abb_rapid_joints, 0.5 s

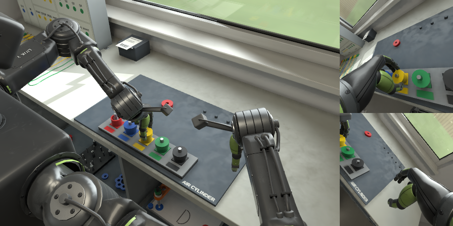R joints 111 86 -101 125 85 -63 20, 409 -322 158, -1 0 -100, 94 35 -1, 58, tips 15 10 124, 24 83 125, 6 83 125, -10 40 66, -21 40 59. L joints 100 6 -107 111 68 -98 136, 408 -6 66, 0 0 -100, -86 -50 0, 38, tips 15 -20 124, 24 -73 125, 6 -73 125, -10 -40 63, -21 -39 56. Torso joints 397. Base. Camera -62 -485 709, 59 48 -65, 61 -79 -2
T_ROB_R: MoveAbsJ [111.0,86.5,-101.0,124.7,84.7,-63.0,20.5], vmax, fine, tool0;
T_ROB_R: g_MoveTo 58.4;
T_ROB_R: Set_thumb [15.1,9.9,124.0];
T_ROB_R: Set_index [23.8,83.4,125.5];
T_ROB_R: Set_middle [6.4,83.3,125.0];
T_ROB_R: Set_ring [-9.8,40.1,66.2];
T_ROB_R: Set_little [-21.1,39.5,59.3];
T_ROB_L: MoveAbsJ [99.8,5.7,-107.0,110.9,67.7,-98.2,135.8], vmax, fine, tool0;
T_ROB_L: g_MoveTo 38.3;
T_ROB_L: Set_thumb [15.3,-19.6,124.2];
T_ROB_L: Set_index [23.6,-72.7,125.5];
T_ROB_L: Set_middle [6.2,-73.1,125.2];
T_ROB_L: Set_ring [-9.5,-40.2,62.6];
T_ROB_L: Set_little [-20.8,-39.1,56.4];
Set_torso [396.8];
Set_base [0.0,0.0,0.0];

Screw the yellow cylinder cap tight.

T_ROB_R: MoveAbsJ [110.9,86.3,-101.1,124.6,84.6,-62.9,20.5], vmax, fine, tool0;
T_ROB_R: g_MoveTo 58.3;
T_ROB_R: Set_thumb [15.2,10.0,124.1];
T_ROB_R: Set_index [23.5,83.8,125.5];
T_ROB_R: Set_middle [6.4,83.1,124.9];
T_ROB_R: Set_ring [-9.8,40.1,66.0];
T_ROB_R: Set_little [-20.8,39.6,59.3];
T_ROB_L: MoveAbsJ [102.9,15.8,-111.8,120.9,54.7,-77.9,110.4], vmax, fine, tool0;
T_ROB_L: g_MoveTo 23.6;
T_ROB_L: Set_thumb [16.2,-36.9,120.4];
T_ROB_L: Set_index [22.6,-62.9,123.5];
T_ROB_L: Set_middle [6.1,-64.2,122.2];
T_ROB_L: Set_ring [-10.4,-41.2,57.1];
T_ROB_L: Set_little [-20.6,-39.8,52.2];
Set_base [0.1,-0.1,0.0];
